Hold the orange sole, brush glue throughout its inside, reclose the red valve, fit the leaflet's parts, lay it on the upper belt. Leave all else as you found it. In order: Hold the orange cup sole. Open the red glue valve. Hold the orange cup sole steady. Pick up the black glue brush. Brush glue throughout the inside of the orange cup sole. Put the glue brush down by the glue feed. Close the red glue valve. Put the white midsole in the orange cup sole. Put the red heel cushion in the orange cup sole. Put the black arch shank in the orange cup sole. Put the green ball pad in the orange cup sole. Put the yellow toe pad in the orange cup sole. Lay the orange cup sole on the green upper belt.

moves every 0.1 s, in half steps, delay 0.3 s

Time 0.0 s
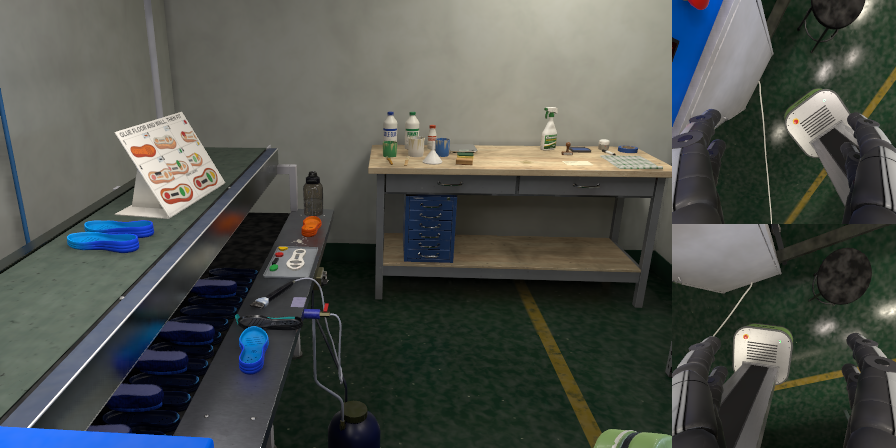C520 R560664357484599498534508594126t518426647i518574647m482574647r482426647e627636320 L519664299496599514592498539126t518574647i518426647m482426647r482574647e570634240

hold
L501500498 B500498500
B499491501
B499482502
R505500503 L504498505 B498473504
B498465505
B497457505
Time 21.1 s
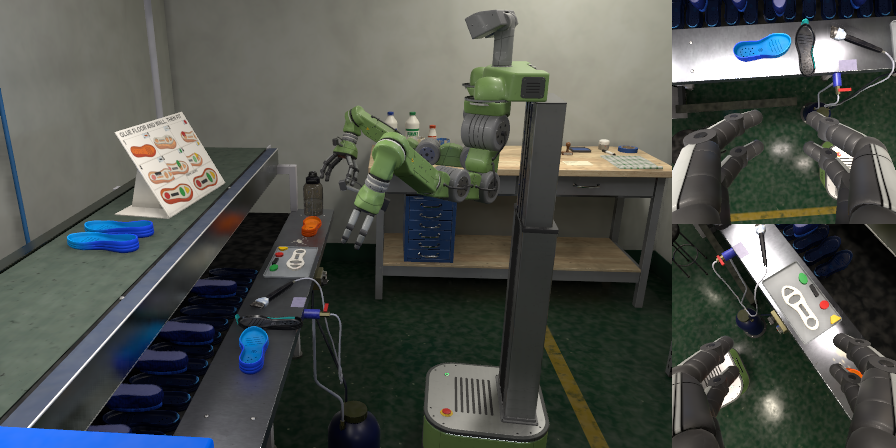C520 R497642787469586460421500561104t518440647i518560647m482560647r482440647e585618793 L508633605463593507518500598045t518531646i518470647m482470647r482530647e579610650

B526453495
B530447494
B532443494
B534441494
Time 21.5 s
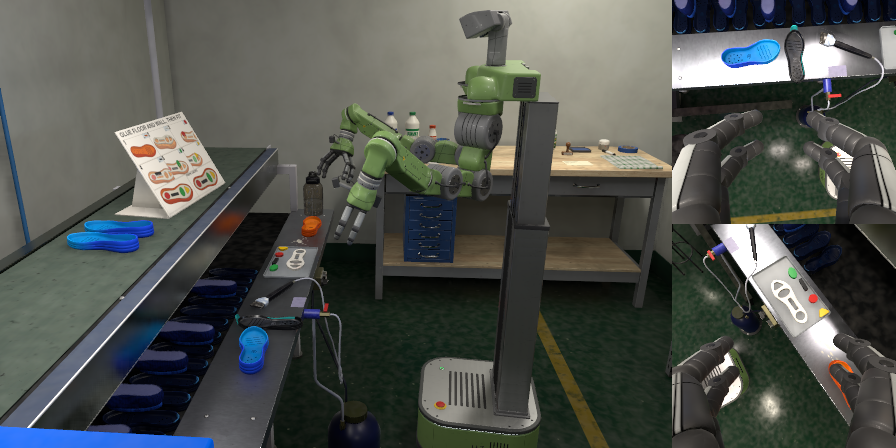C520 R493641800469587461421500562104t518440647i518560647m482560647r482440647e582618805 L502634619463593508519500598045t518531647i518470647m482470647r482530647e574610662

B534441494
B532444494
B530448494
B527454494
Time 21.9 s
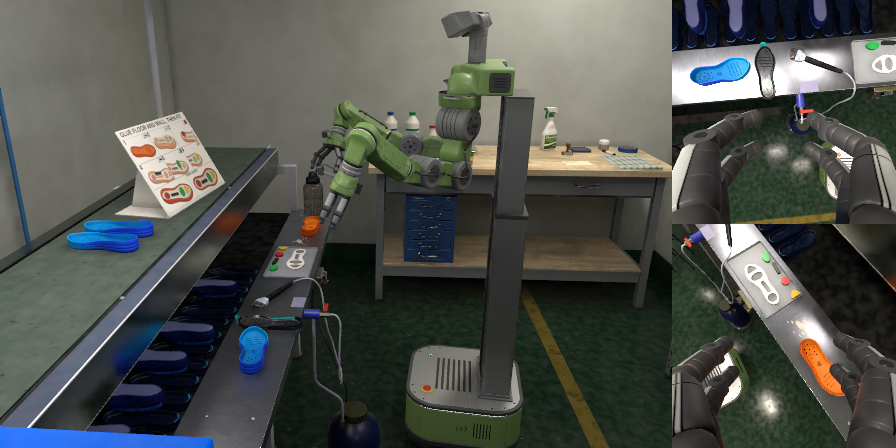C520 R486642830468587461422500563104t518440647i518560647m482560647r482440647e575618831 L491634648463593508521500598045t518531647i518470647m482470647r482530647e564610688

B522461495
B516470497
B511481498
hold
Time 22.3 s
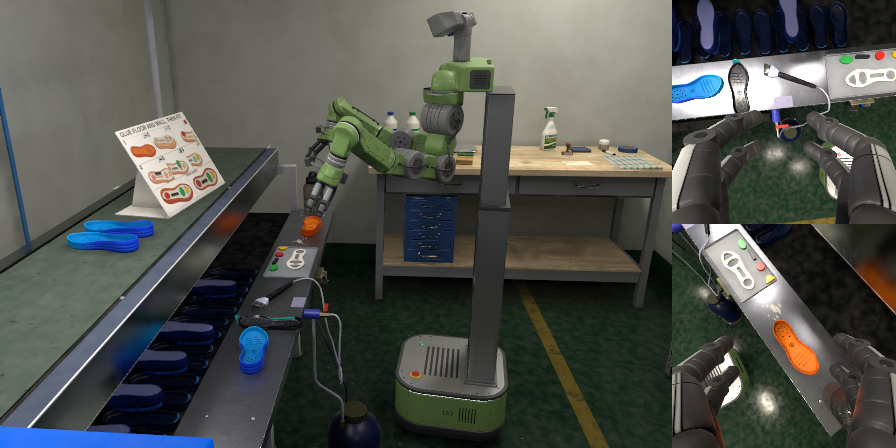C520 R479642856468586461423500564104t518440647i518560647m482560647r482440647e568618855 L482633674464593508522500597045t518531646i518470647m482470647r482530647e555610713

hold
hold
hold
hold
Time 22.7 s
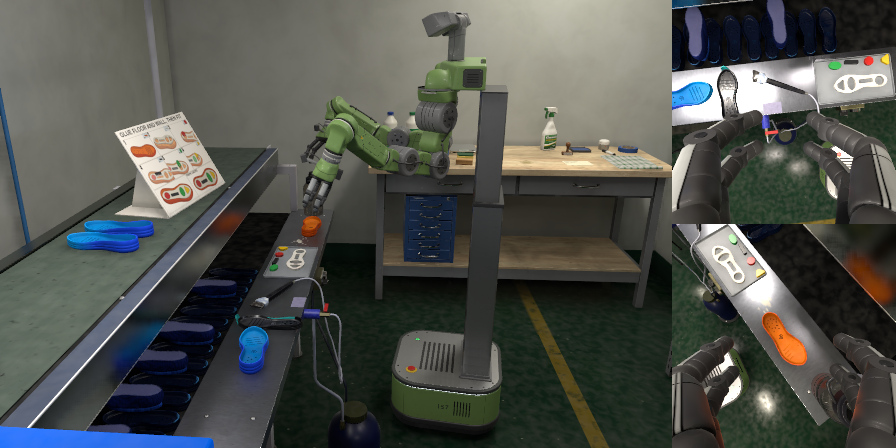C520 R477642864468586461424500565104t518440647i518560647m482560647r482440647e566618865 L479633682463593508523501597045t518531647i518470647m482470647r482530647e552610723

hold
hold
hold
hold
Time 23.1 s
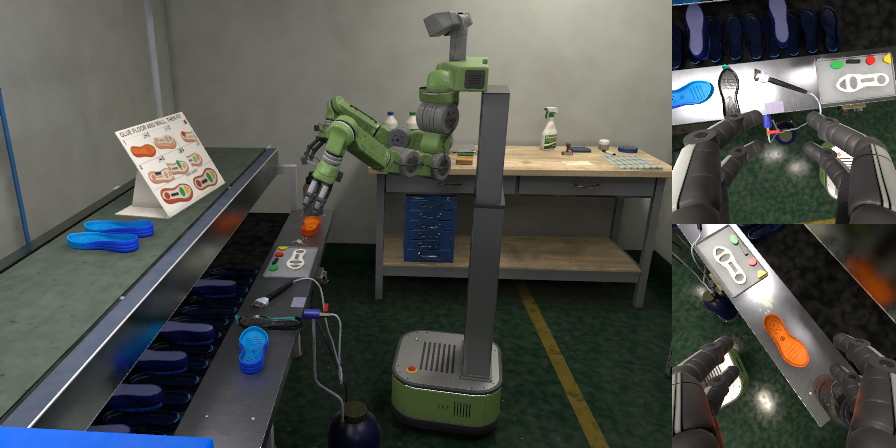C520 R478642862468587462424500565104t518440647i518560647m482560647r482440647e566618865 L479634680463593509523500597045t518531646i518470647m482470647r482530647e552610723

hold
hold
R504502502 L503500504
R503512504e497512501 L503508504e498512499
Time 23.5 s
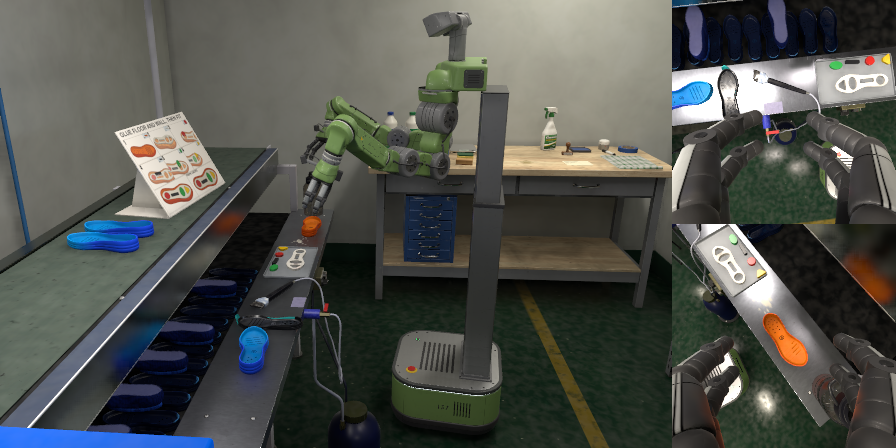C520 R477642863468587462424500565104t518440647i518560647m482560647r482440647e566618865 L479634681463593509523500597045t518531647i518470647m482470647r482530647e552610723

R503524504e497524501 L503522504e498526499
R502536501e497536501 L502536501e498538499
R502546501e500544500 L502546501e500544500
R502554501e500550500 L503552499e499550502
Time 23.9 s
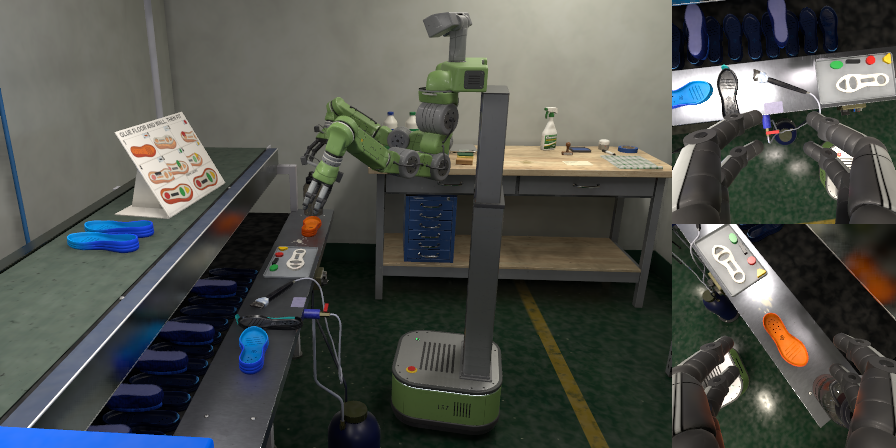C520 R478644863468587462424500565104t518440647i518560647m482560647r482440647e566619865 L479635681464593509523500597045t518531647i518470647m482470647r482530647e552611723

R504550502e500550500 L504550502e500550500
R504544502e497548501 L504544502e498548499
R504544502e497546501 L504544502e498548499
R502546501e497546501 L504544502e498546499
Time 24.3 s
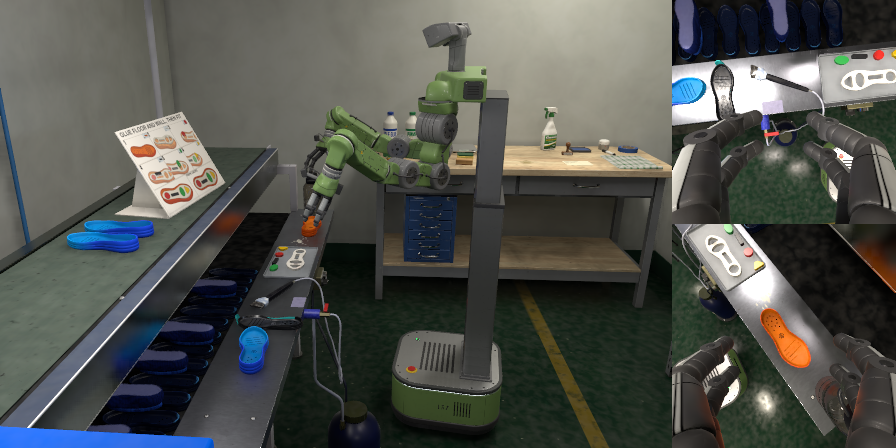C520 R477654863468587462424500565104t518440647i518560647m482560647r482440647e566627865 L479646681464593509523500597045t518531647i518470647m482470647r482530647e552620723

R502544501e497546501 L502544501e498544499
R502544501e498546499 L502544501e498546499
R504544502e500544500 L502544501e498546499
R504542502e500542500 L504540502e500542500
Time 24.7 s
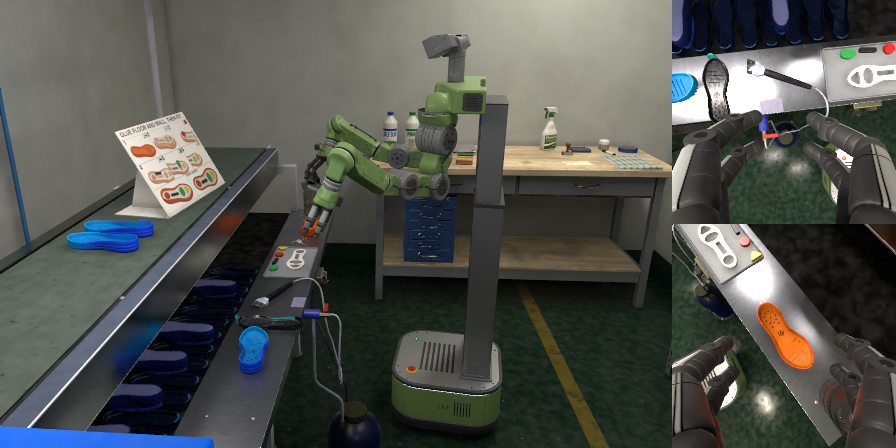C520 R477663863468587462424500565104t518440647i518560647m482560647r482440647e566637865 L479655681463593509523500597045t518531647i518470647m482470647r482530647e552630723

R504540502e497540501 L504538502e500540500
R502538501e497540501 L504536502e498540499
R502538501e497542501 L502538501e498542499
R502536501e497540501 L502536501e498540499
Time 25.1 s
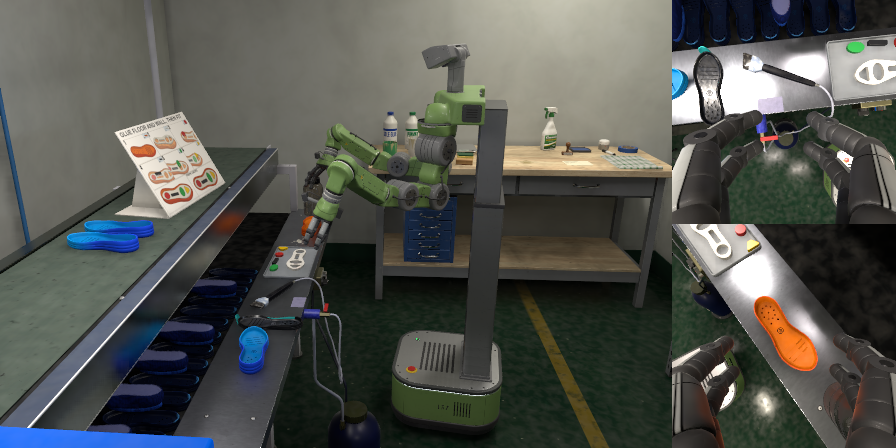C520 R477672863468587462424500565104t518440647i518560647m482560647r482440647e566647865 L479665681463593509523500597045t518531647i518470647m482470647r482530647e552639723

R504530502e497536501 L502528501e498534499
R504518502e497522501 L504514502e496522498
L504504502e498508499
R502498501e497500501 Le500502500
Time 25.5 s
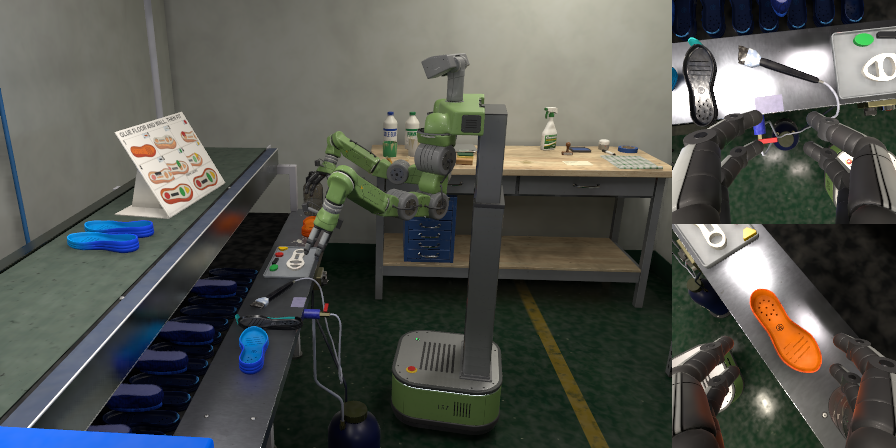C520 R477681863468587462424500565104t518440647i518560647m482560647r482440647e566655865 L479673681464593509523500597045t518531647i518470647m482470647r482530647e552648723

hold
hold
hold
R500506500503494499500t500504500i500496500m500496500r500504500 L501510498t500495500i500505500m500505500r500495500
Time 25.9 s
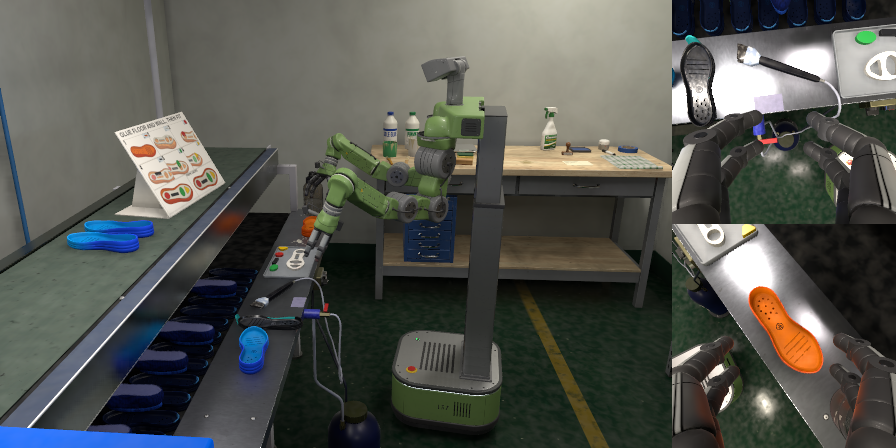C520 R477682863467587462424500565104t518440647i518560647m482560647r482440647e566658865 L479674681463593509523500597045t518531647i518470647m482470647r482530647e552650723

R496510498505488498500t500508501i500491501m500491501r500509501 L502522496
R490514497509480496500t500503500i500499500m500499500r500501500 L502534492t500495500i500505500m500505500r500495500
R487516495512476495500t500502500i500496500m500496500r500504500 L503540490t500495500i500505500m500505500r500495500
R485518494512472495500t500510500i500484500m500484500r500516500 L501542489t500495500i500505500m500505500r500495500
R485520494514472496500t500499500i500500499m500500499r500500499 L503544490t500495500i500505500m500505500r500495500
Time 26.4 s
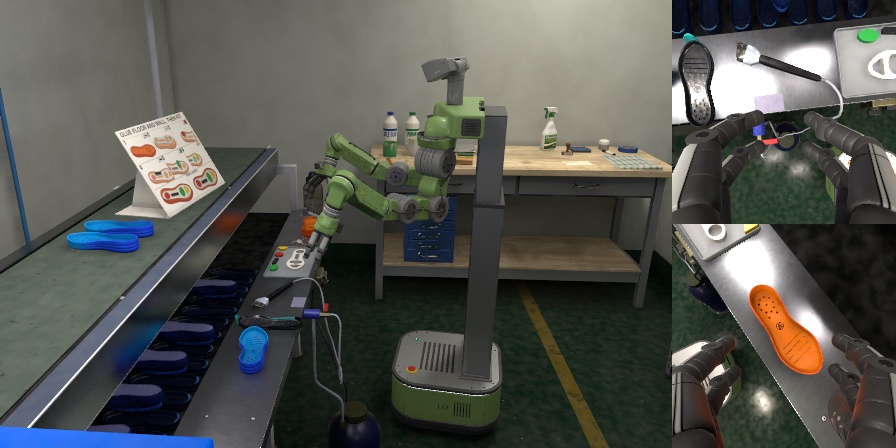C520 R477683863470587462421499562097t518443647i518556647m482556647r482444647e564658865 L479676680463593509523500597038t518527647i518473647m482473647r482527647e552652723

R485520494514472496500i500505499m500505499r500495499 L503544490t500495500i500505500m500505500r500495500
R487520495515472494500t500494499 L504544489t500495500i500505500m500505500r500495500
R487520495515472494500 L502542488t500495500i500505500m500505500r500495500
R485520494514472496500 L501542489t500495500i500505500m500505500r500495500
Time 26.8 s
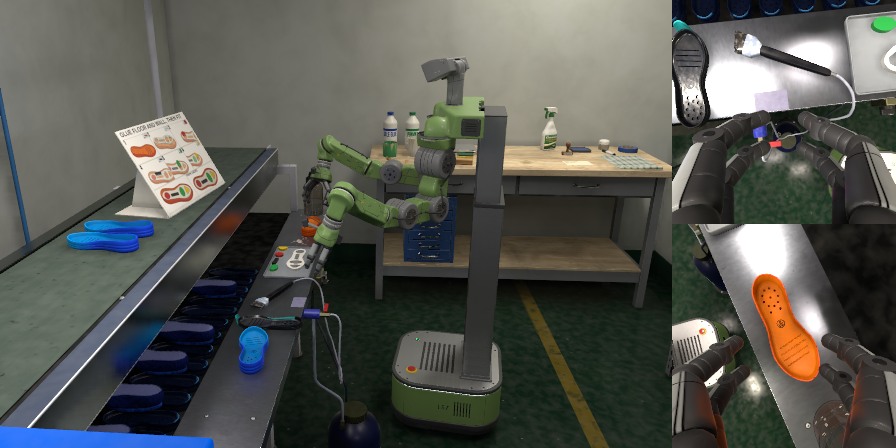C520 R474687861480592465411498545080t518450647i518546647m482546647r482454647e557655865 L479685678464593509523500597027t518521646i518478647m482478647r482522647e553657722

R485520494512472495500 L503542490t500495500i500505500m500505500r500495500
R487516495512474495500 L503540490t500495500i500505500m500505500r500495500
R490512497511480497500 L504532493t500495500i500505500m500505500r500495500
R495508497507486499500 L503522495500498500500t500495500i500505500m500505500r500495500
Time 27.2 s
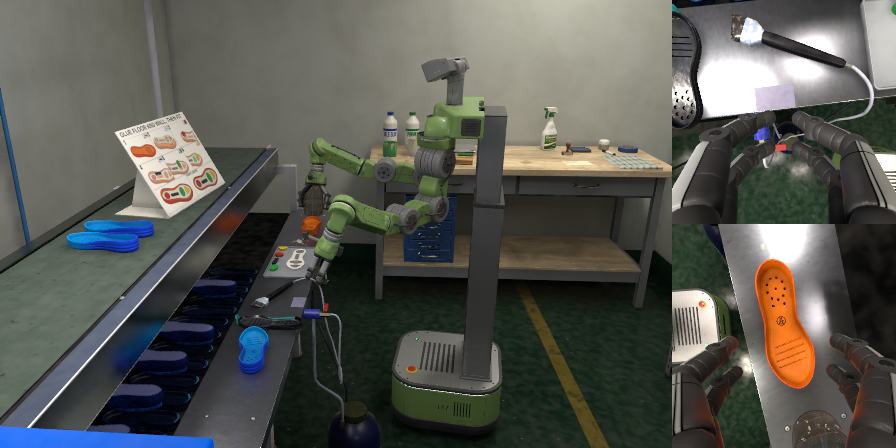C520 R471692860491595471403498526095t518444646i518556646m482556646r482444646e550652863 L479695675464593509523500597015t518515646i518484647m482484647r482516647e553661722

L504510497t500495500i500505500m500505500r500495500
Lt500495500i500505500m500505500r500495500
R504500502 Li500505500m500505500r500495500
Lt500494497i500510496m500509496r500491496
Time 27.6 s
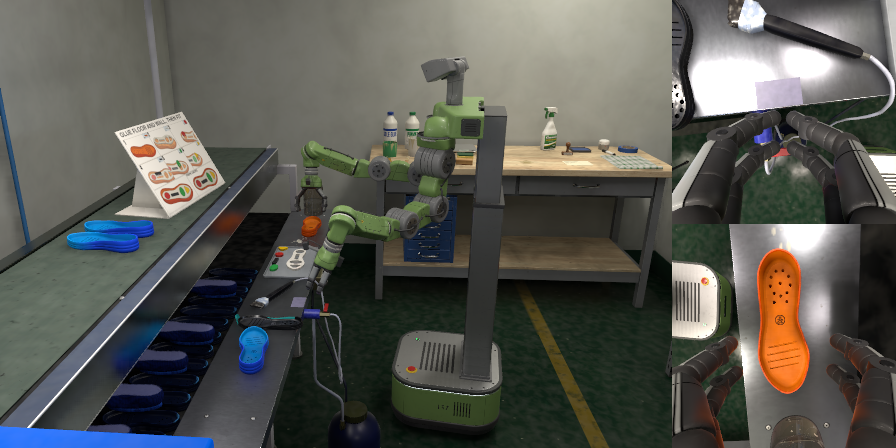C520 R468695859498597477401500511096t518444646i518556646m482556646r482444646e544650862 L479702673464593509523500597003t518509647i518489647m482489647r482511647e554664722

R502500501500500500500 Lt500491496i500514494m500513494r500487494
R502498501 Lt500495498i500507497m500506497r500494497
R504510500
R504530500 L502498501t500496498i500506497m500505498r500495498
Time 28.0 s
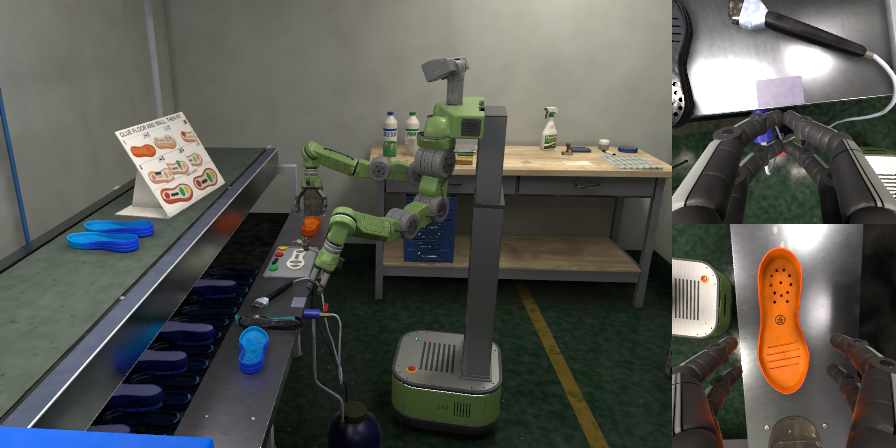C520 R468695859498597477401500510096t518444646i518556646m482556646r482444646e544650862 L479702673464593509522500598000t518505647i518493647m482494647r482506647e554665722

R507548499e504538497 Lt500496498i500505497m500505498r500495498e498498499
R505556498 Le497510501
R506554497 Lt500497498
R504542500
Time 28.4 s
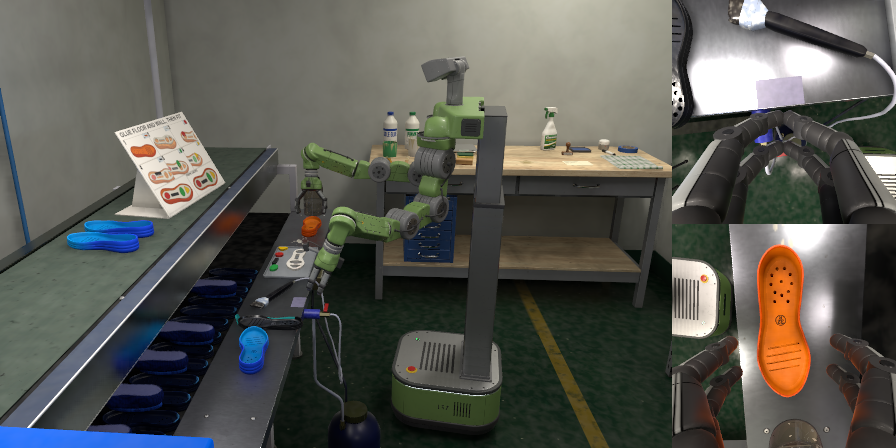C520 R468698859498597477400500510096t518444646i518556646m482556646r482444646e545652862 L479702673464593509522500598000t518505647i518493647m482494647r482506647e554665722

R504526500 Lm500504498r500496498
R504510502 Li500505498
hold
hold
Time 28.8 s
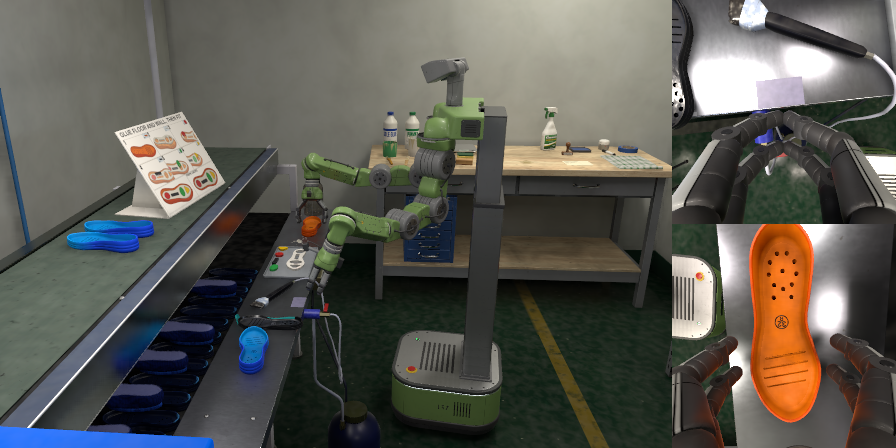C520 R469709858498597477400500510096t518444646i518556646m482556646r482444646e546659861 L479702673464593509522500598000t518505646i518493646m482494647r482506647e553665721

Lt500497499
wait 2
R504498502 Lt500497498
Li500504498m500504498r500496498
R504498502 Lt500498498
Lt500498499
hold
Rt500506500i500497500m500497500r500503500 L502502501
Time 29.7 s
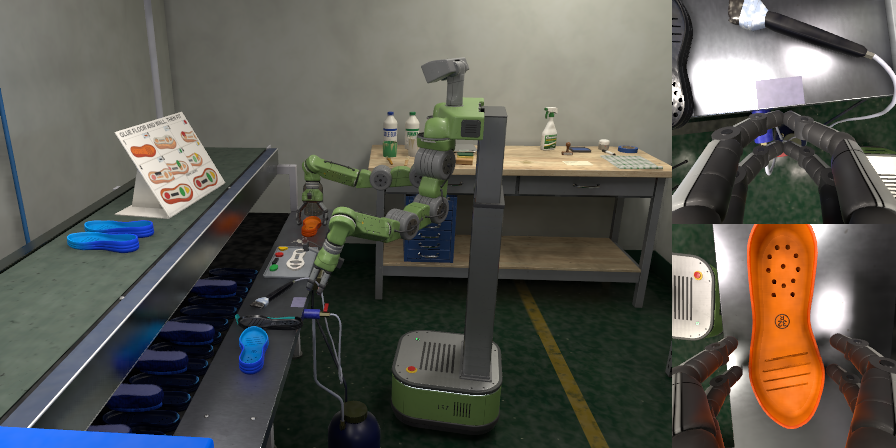C520 R469710859498597478400500510096t518444646i518556646m482556646r482444646e546660861 L479702673464593509522500598000t518506646i518493646m482494646r482506646e553665721

Rt500512500i500491500m500491500r500509500 L502522501
Rt500513500i500487500m500487500r500513500 L504542502
Rt500508500i500488500m500488500r500512500 L504550502r500497498
Ri500495500m500499500r500501500 L504542502m500503498
Rt500492500m500497500r500503500 L511530501499502502500
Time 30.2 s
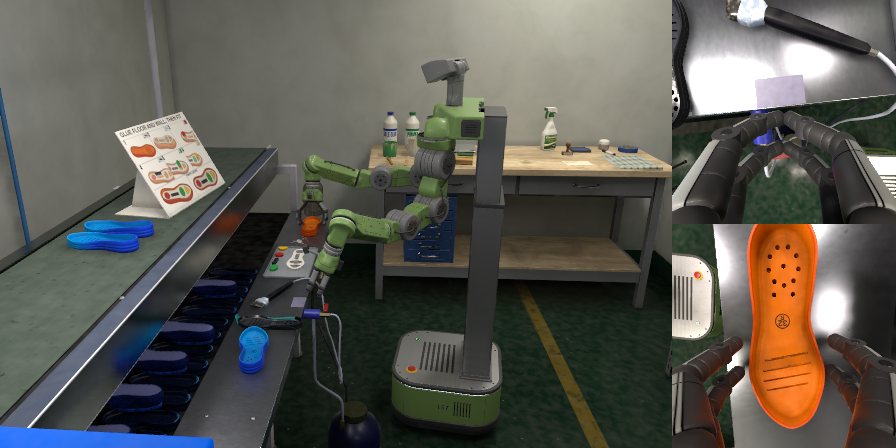C520 R469710859498597478400500510082t518453646i518551646m482551646r482449646e546660861 L479706673464593509522499598000t518506646i518493646m482494646r482506646e554666722

Rt500495500i500496500m500492500r500507500 L518520501499506502500
Rm500492500 L524510502500514500500
Rt500503500i500493500m500490500r500510500 L527502501498524499500
L532504499499534497500
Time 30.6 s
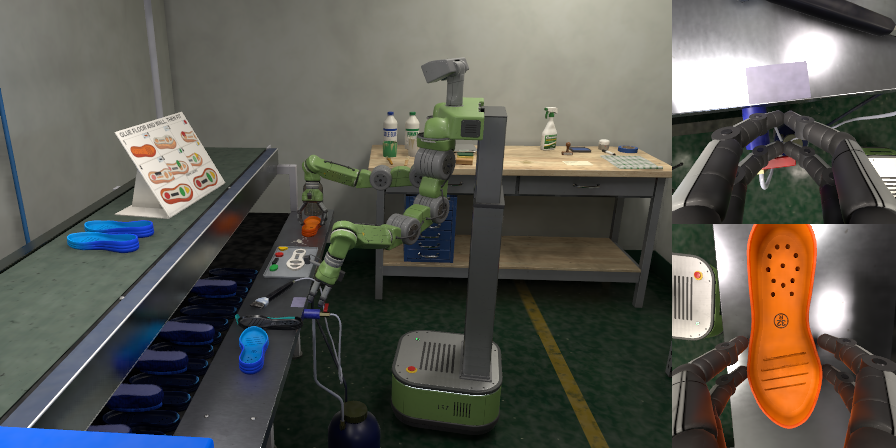C520 R469710859498597478400500510074t518453647i518543646m482548646r482452646e546660861 L480714673464593509523500597000t518506646i518493646m482494646r482507646e555670723

Rm500491500 L526504498501528498500
hold
hold
L502498501500500500500
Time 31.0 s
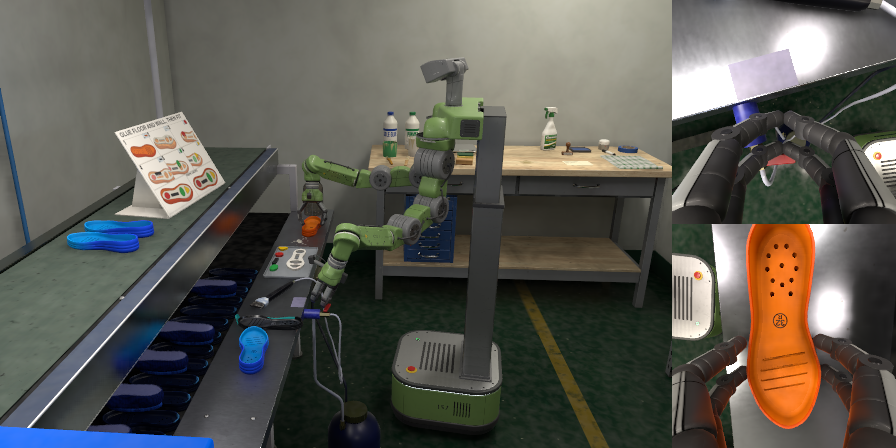C520 R469710859498597477401500510068t518454647i518538647m482546646r482453646e546660861 L483714674465592515540500591000t518506646i518493646m482493646r482506645e556670722

hold
hold
hold
hold
